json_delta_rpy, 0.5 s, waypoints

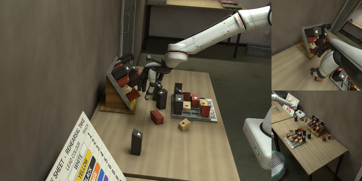R 674 -156 170, 25 8 -97, 31 -95 0, 66, tips 21 23 177, 34 110 179, 9 110 178, -14 57 94, -30 55 85. Base. Camera 698 1163 814, 1 -90 -44, -100 -4 6

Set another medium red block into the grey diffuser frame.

{"arm": {"position": {"x": -30.3, "y": -5.6, "z": -30.4}, "rotation": {"roll": -0.9, "pitch": 2.1, "yaw": -34.3}, "thumb": {"thumb_x": 0.0, "thumb_y": 1.0, "thumb_z": 0.0}, "index": {"index_x": -1.0, "index_y": 0.0, "index_z": -1.0}, "middle": {"middle_x": 0.1, "middle_y": 0.5, "middle_z": -0.1}, "ring": {"ring_x": 0.0, "ring_y": 0.1, "ring_z": 0.4}, "little": {"little_x": 0.2, "little_y": -0.2, "little_z": 0.3}}, "base": {"forward": -0.2, "left": -0.2, "turn_left": 0.0}}
